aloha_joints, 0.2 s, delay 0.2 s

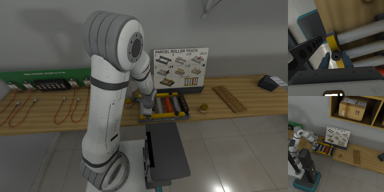R joints 124 23 136 -1 21 71, -145 -299 90, -1 0 -100, -24 -97 0, 37. Torso joints 580. Base. Head -95 50. Camera -84 74 746, -6 -64 -77, -100 9 0
[2.167, 0.400, 2.366, -0.023, 0.370, 1.236, 0.34, 0.580, 0.000, 0.000, 0.000, -1.662, 0.879]

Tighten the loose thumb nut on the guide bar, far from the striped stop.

[2.170, 0.403, 2.363, -0.006, 0.373, 0.331, 0.34, 0.580, 0.000, 0.000, 0.000, -1.661, 0.879]
